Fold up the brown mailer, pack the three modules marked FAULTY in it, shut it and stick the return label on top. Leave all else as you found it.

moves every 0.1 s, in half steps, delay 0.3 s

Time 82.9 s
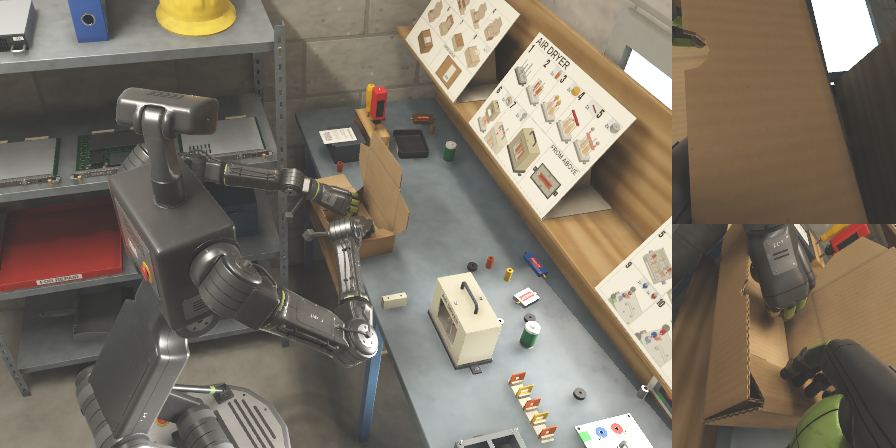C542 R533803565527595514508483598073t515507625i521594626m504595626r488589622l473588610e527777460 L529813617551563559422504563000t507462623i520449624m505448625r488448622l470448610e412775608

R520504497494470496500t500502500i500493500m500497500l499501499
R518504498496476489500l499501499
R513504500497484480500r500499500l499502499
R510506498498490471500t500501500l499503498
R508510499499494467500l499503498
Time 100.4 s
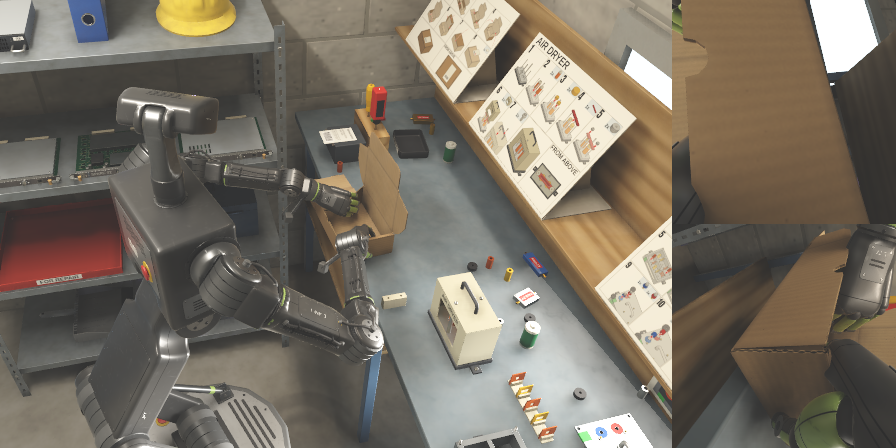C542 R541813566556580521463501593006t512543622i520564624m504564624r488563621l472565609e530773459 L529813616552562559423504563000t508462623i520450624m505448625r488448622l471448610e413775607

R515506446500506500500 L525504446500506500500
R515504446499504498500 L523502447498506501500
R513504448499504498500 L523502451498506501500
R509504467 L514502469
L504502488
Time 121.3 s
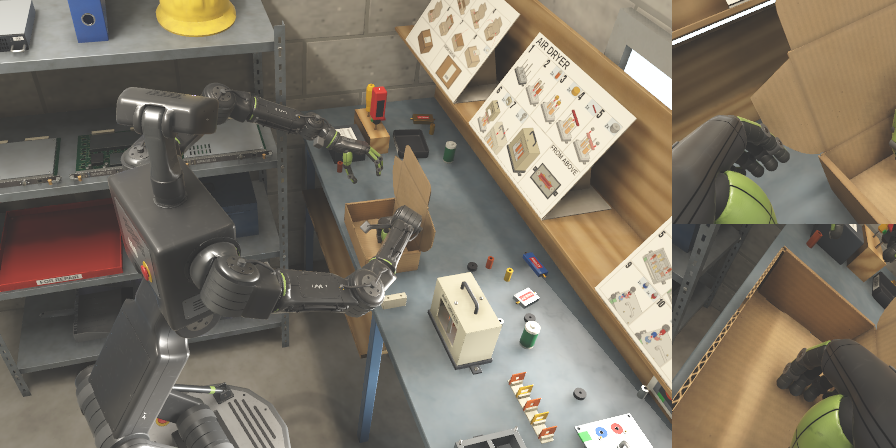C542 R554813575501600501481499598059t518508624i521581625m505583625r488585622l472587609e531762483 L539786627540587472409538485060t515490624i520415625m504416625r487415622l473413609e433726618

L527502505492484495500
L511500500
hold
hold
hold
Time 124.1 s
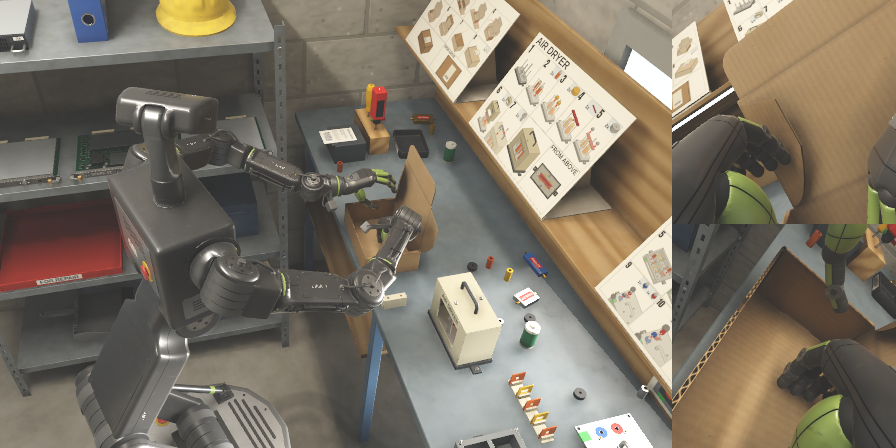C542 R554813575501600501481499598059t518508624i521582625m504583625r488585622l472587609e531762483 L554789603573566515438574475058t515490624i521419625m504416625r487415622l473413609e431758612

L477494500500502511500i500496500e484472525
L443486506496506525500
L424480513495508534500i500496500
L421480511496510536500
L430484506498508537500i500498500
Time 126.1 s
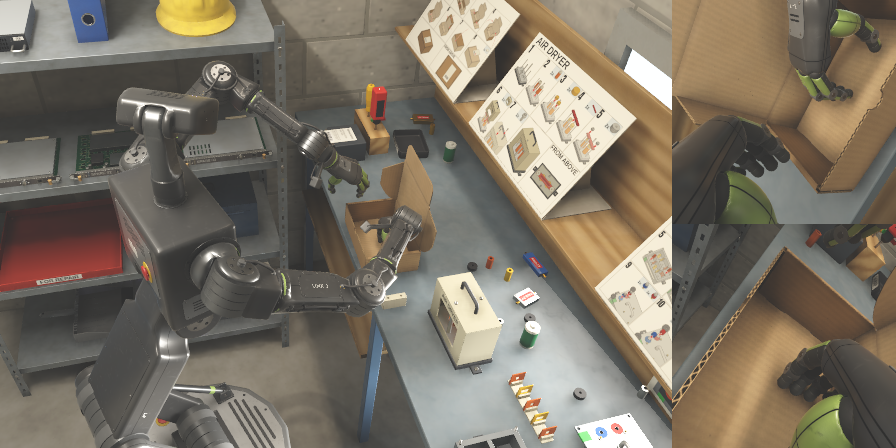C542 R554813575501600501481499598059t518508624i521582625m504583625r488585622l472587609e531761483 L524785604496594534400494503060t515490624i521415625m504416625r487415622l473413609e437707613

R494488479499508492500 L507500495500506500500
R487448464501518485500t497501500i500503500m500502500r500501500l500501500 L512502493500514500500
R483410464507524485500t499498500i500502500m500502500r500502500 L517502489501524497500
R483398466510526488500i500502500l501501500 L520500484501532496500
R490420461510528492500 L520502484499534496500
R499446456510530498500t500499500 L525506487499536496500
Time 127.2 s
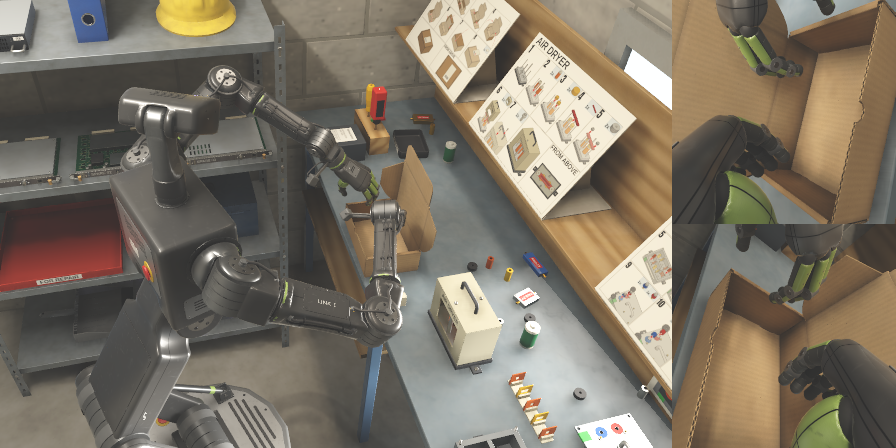C542 R552791561513599507516491598063t515508624i521586625m504586625r487586622l473589609e538759459 L533788600511594534409496540060t515490624i521415625m504416625r487415622l473413609e440711613

R510494462514532503500e493506462 L524506489501536496500
R511494471517532505500 L522520490501532496500
R509494478517530507500 L516536492501526496500
R508494482518530504500 L509562495501516497500e519552487
R508494482518530504500 L503584497
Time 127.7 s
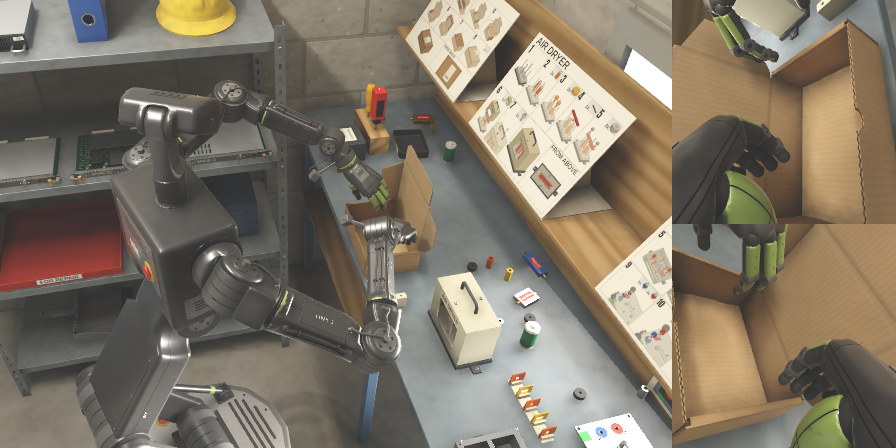C542 R556789548512598513547482587063t515508624i521586625m504586625r487586622l473589609e536761445 L541790597524593527428499569060t515490624i521415625m504416625r487415622l473413609e443723613

R508494482518530504500 L499584498500502500500
R508494482520530503500 L497572499
R507494483520530503500 L497554499
R507494483518530504500 L497538499
R508494482518530504500 L494534502
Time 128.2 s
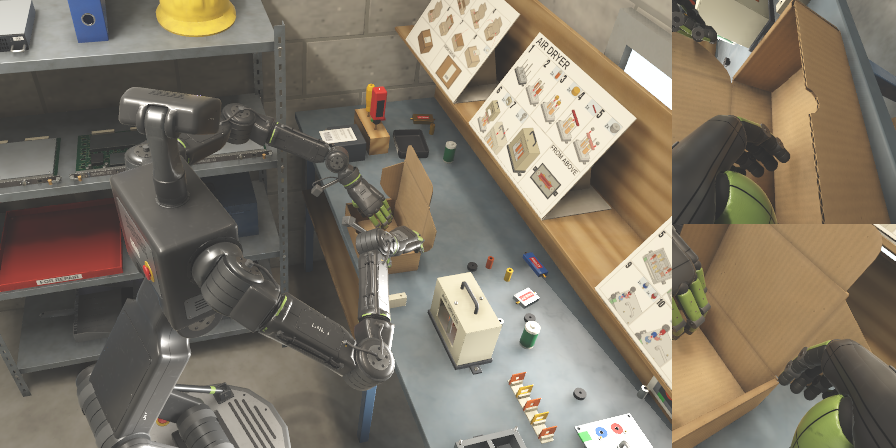C542 R559788543513595527571472565063t515508624i521586625m504586625r487586622l473589609e532766438 L544808596529593523438500578060t515490624i521415625m504416625r487415622l473413609e447738610

R512496485521530505500 L495534504i502498501
R514498486521530505500 Li502497501
R513498489518530504500
R524500496518530502500 Li503496501
R538504505520528501500 Li503495501
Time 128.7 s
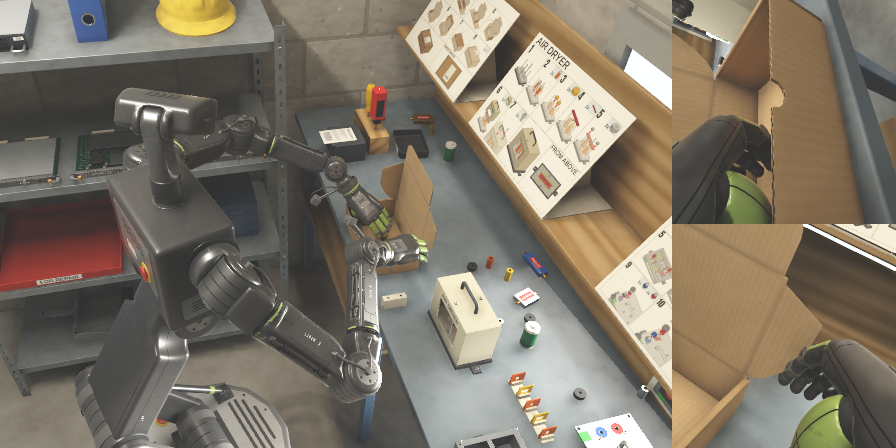C542 R562786538520589541587465535063t515508624i521586625m504586625r487586622l473589609e527773436 L544813595531592523438502578059t514491624i519418625m504416625r487415622l473413609e447744608

R556508520518526498500e493518532 Lt502500501i504495501
R569510537518522496500e497516550
R543510548513514495500e495518557 Li504494501
R501510551506508498500e491516552
R462504531e487516528
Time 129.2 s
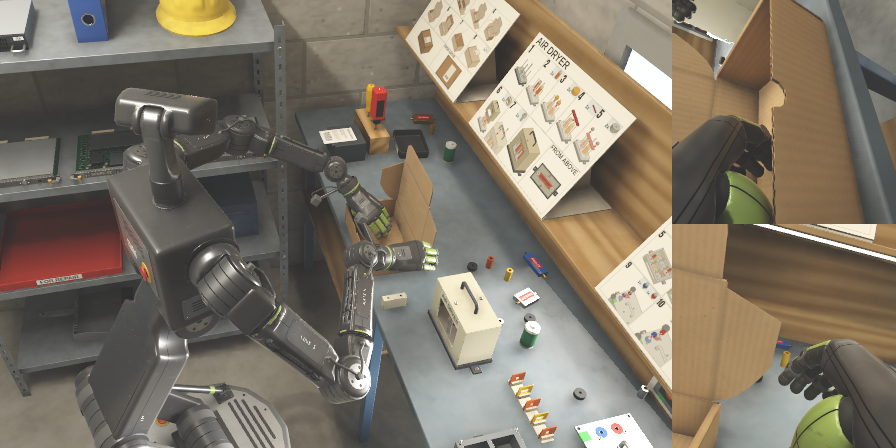C542 R571786538531581550593462504063t515508624i521586625m504586625r487586622l473589609e523780440 L545813595532592522438502578059t515491624i520418625m504416625r487415622l473413609e447744608

R440502505497500497500e484518502 Li504493501
R433506503490500489500e482518504
R436510517481500481500 Li503492501
R448506533476500475500i501499501
R465504544475502471500 Li503491501
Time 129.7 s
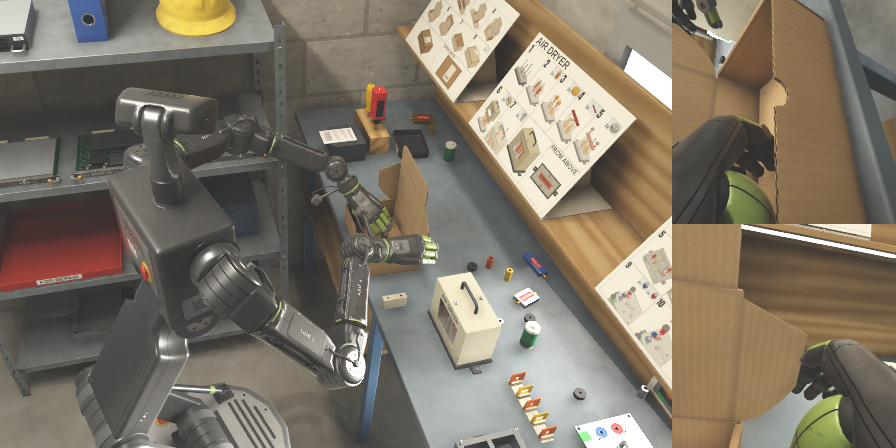C542 R569787546537577552591460494064t515508624i520587625m504586625r487586622l473589609e520784449 L545813595531592523437502578059t516491625i521418625m504416625r487415622l473413609e447744608

R487500553475502471500i502499501 Lt500500499i504491500
R503498561475504471500 Lt500501500i504491500
R520500561479506471500i502500500e504484571 Li504491500
R531504563481506471500e504478569
R544510557484506472500e500478564 Li503491500
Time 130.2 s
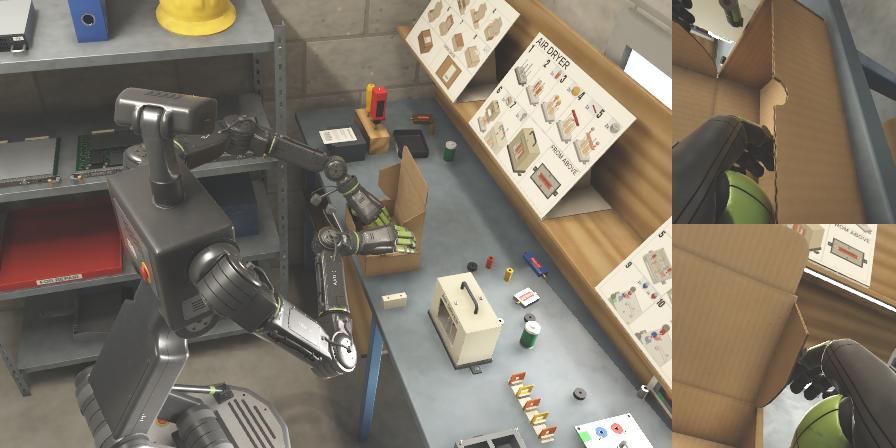C542 R558788554556575535580440502063t515508624i520586626m504586625r487586622l473589609e517787461 L545813595532592522437503578058t516490625i521417626m504416625r487415622l473413609e447744608

R554518549487506477500i502503500e499480556
R544516529493504486500 Lt500502500
R521508512495502493500 Li504491500
R483492493497496499500i500503499 Lt501503500i504493500
R445474477496490501500 Li504497500
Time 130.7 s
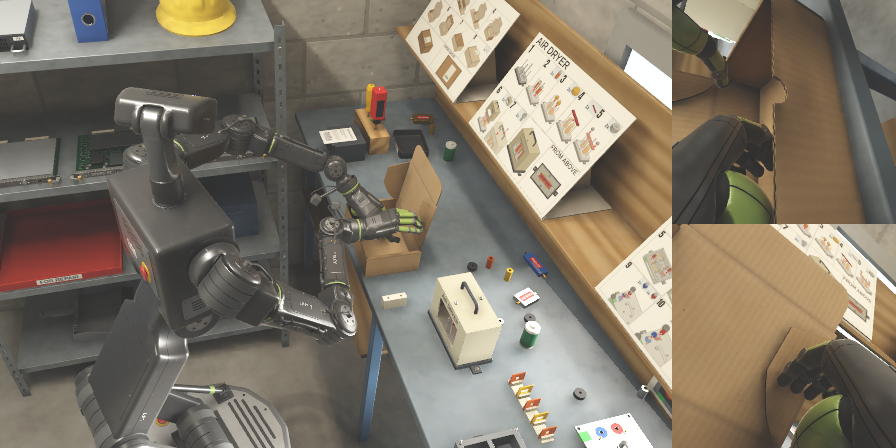C542 R568790568576562519562422508063t515508624i522584626m504586625r487586622l473589609e517782480 L544813595532592522437503578059t515489625i521416625m504416625r487415622l473413609e447744608

R422464466495488504500 Lt503499500i502500500
R414460463495488504500i500502500e503510461 Lt504493500i501505501m500502500
R441474472496492501500 Lt504488500i501509501m500503500
R479490488498496501500i499499500 Lt505488500m500503500
R499500496 Lt505490500
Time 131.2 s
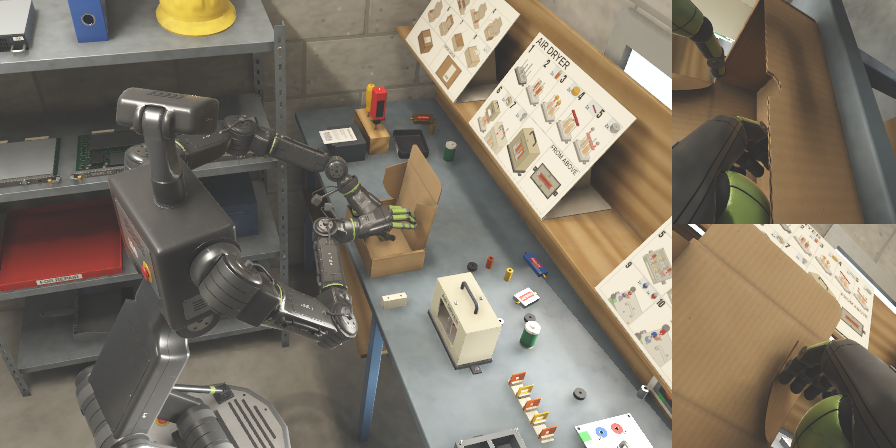C542 R560786566577561520559421514064t515508624i522587625m504586625r487586622l473589609e517784476 L545813596532592522437503578063t512490624i520408625m504416625r487415622l473413609e447744608

Lt505494500i502509501m501500500
Lt505497500i502508501m500499500
Lt505499500i502507501m500498500
Lt505501500
Li503505501
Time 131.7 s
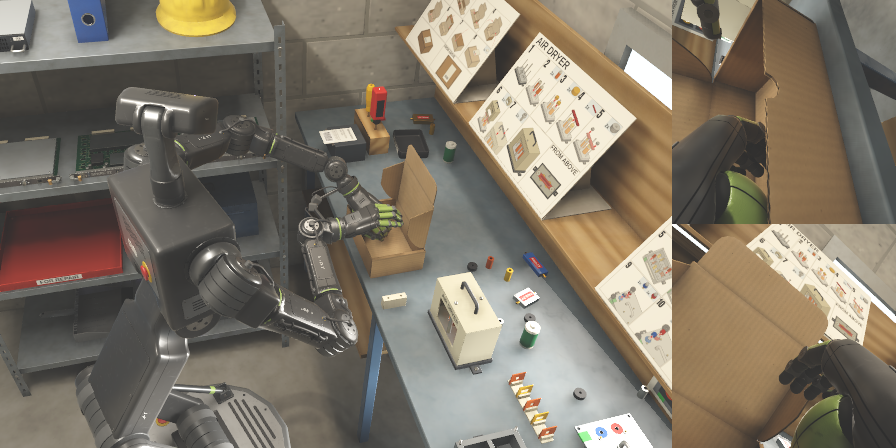C542 R552782563576561523559421518064t515508624i521587625m504586625r487586622l473589609e517784473 L545813595532592522438503578058t510487624i519408625m504419625r487415622l473413609e447744608

R505484502499498503500t500502500i500497500r500498500l500498500 Lt505501501
R515446512498494505500t500507500i500495501m500498500
R523414517498492507500t500502500i500498500m500499500r500499500 Lt505502501m500499500
R525402521497490510500t500499500e535454526
R525402521495490510500i500501500e535448528
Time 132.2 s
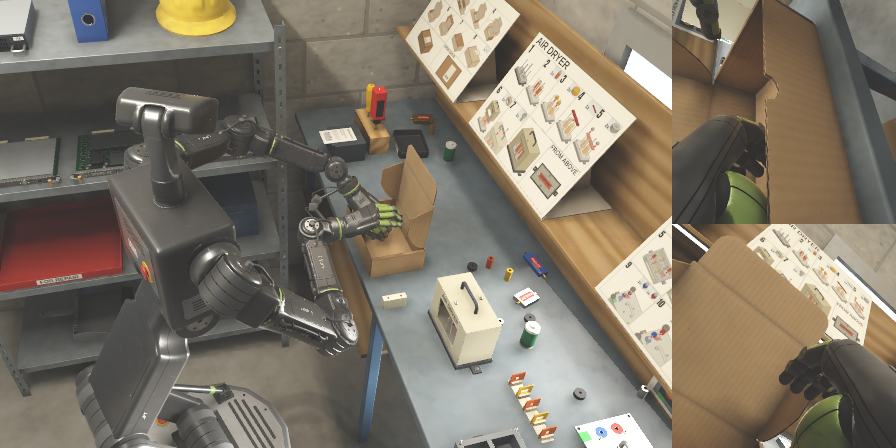C542 R552781563575562523559422519063t515508624i521586625m504586625r487586622l473588610e518784473 L545814595532592522438503578059t511487624i518410625m504417625r487415622l473413609e447745608

R526402518497490510500e531448527
R530408519497490510500e527448527
R540422522496492508500e524448525
R551446524498494507500
R566484525498496507500
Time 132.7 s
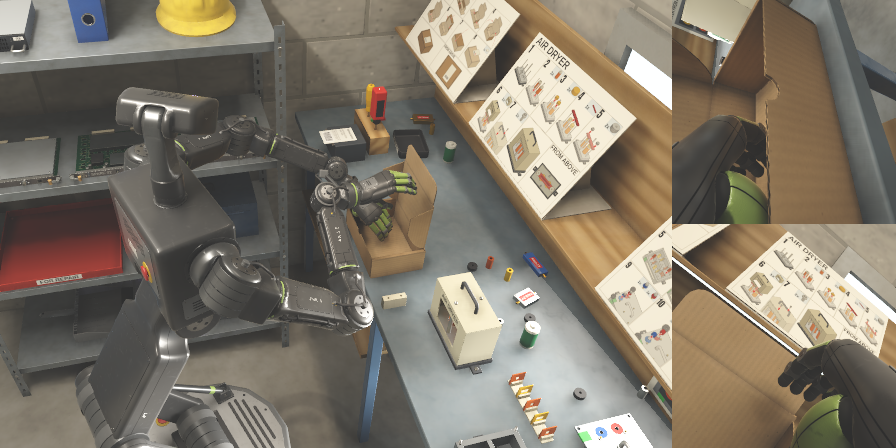C542 R558756568567569527564428526060t515509624i521584625m504585625r488585622l473587609e526772479 L545813595532592522438503578059t511488624i518410625m504416625r487415622l473413609e447745608

R571514521
R561534516501500496500
R545542512505500490500
R527540505510500481500
R515534501512500474500e494528477
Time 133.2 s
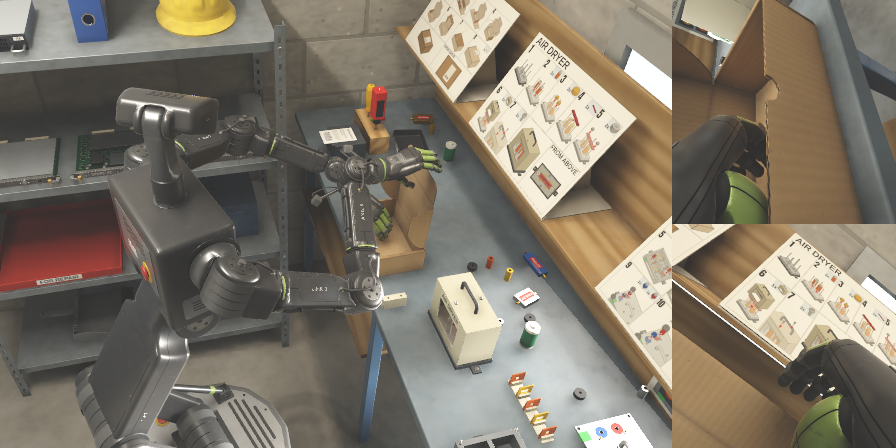C542 R573746575561574529567433532060t515509624i521584625m504585625r488585622l473587609e530762484 L545813595532592522438503578060t511488624i518410625m504416625r487415622l473413609e447745608

R504528501514500469500
R499526498514500469500
R495526498514500469500
R492524496514500469500
R490530495514500469500
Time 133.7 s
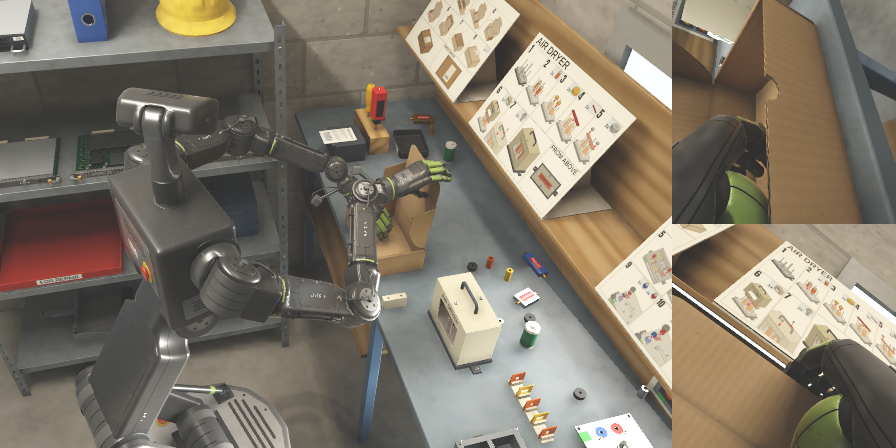C542 R580755576574558534552419525060t515509624i521584625m504585625r488585622l473587609e528769479 L545813595532592522438503578060t511488624i518410625m504416625r487415622l473413609e447745608

R490534495513500472500
R492536496509500478500t500501500i500497501r500499500l500499500
R499534498506500487500t500505500i500493501m500499500
R504530499502500495500t500509499i500489501m500498500r500499500
Rt501514499i499485501m500496500l500495502
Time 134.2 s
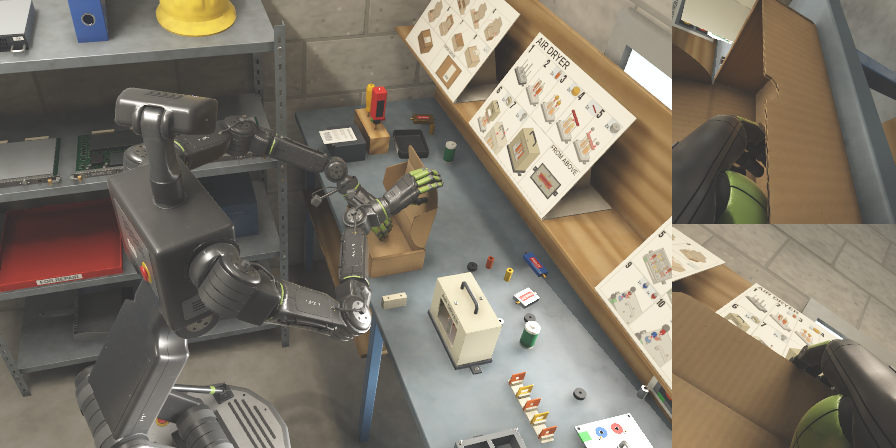C542 R578758575587529540526404512064t515510624i521592625m504585625r488585622l472590609e524776476 L545813595532592522438503578059t510487624i518410625m504416625r487415622l473413609e447745608

Rt500495500i499489501m500501500
Ri499489501l500495501
Rl500497501
Ri499490500l500496501
R503500501500500500500 L503500501500500500500
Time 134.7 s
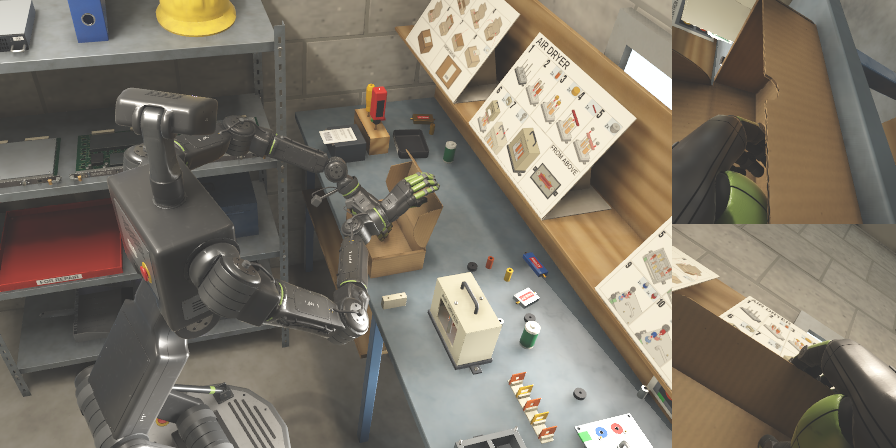C542 R577761575588522541519402510052t515519624i521589625m504582625r488585622l472589609e523777476 L545813595532592522438503578059t510487624i518410625m504416625r487415622l473413609e447745608

Ri500491500l500497500
Rl501498500 Li501502500
Lt502501500
hold
R501506497i500494501 L496506499
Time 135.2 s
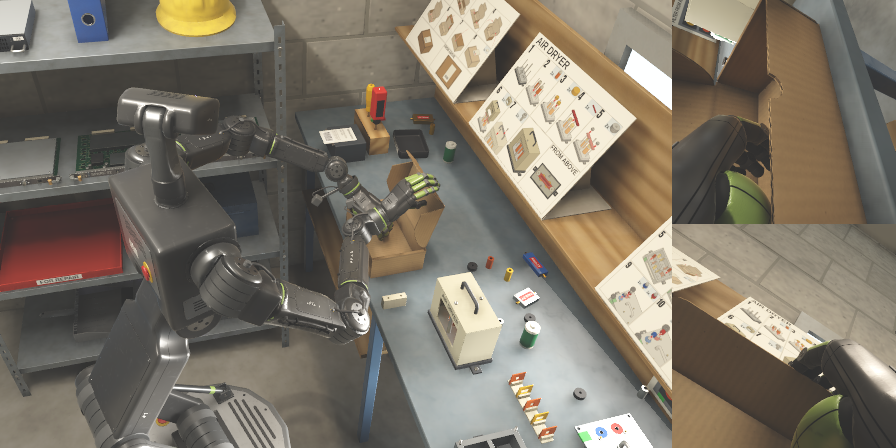C542 R577760576588521542519402510060t515510624i520584625m504585625r488585622l472586610e523777476 L546813595533592521438504578059t513488624i521413626m504416625r487415622l473413609e447745608

R501510497499502504500 L491518499504498505500
R502512499l500501500 L485528499508498505500
R502512499499502504500 L485530501
R504512501 L490530502505500507500
hold
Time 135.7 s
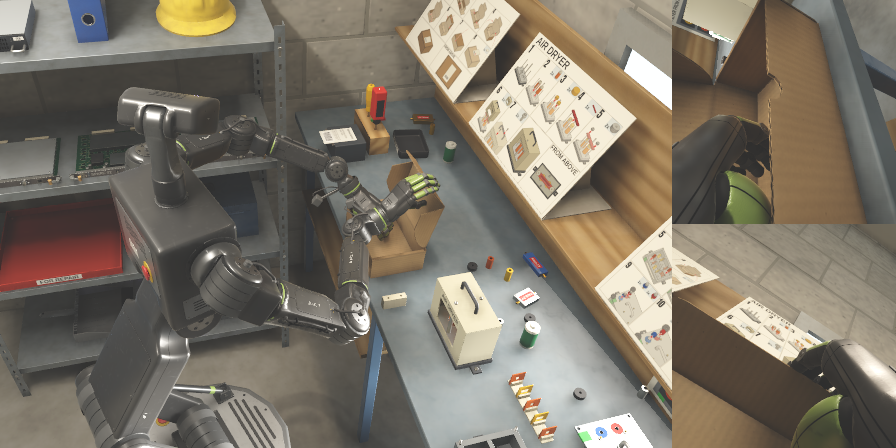C542 R577760575588521542519402510060t515510624i521585626m504585625r488585622l473585609e523778476 L546813595532592523437503578060t513489624i520412625m504416625r487415622l473413609e447744608

hold
hold
R501510502501500497500t500494500i499499500m500506500r500506500l501502500
R498512505502498495500t500485500i499509501m500515500r500514500l500511496
R496512508502498495500i499511500r500514500l501511496
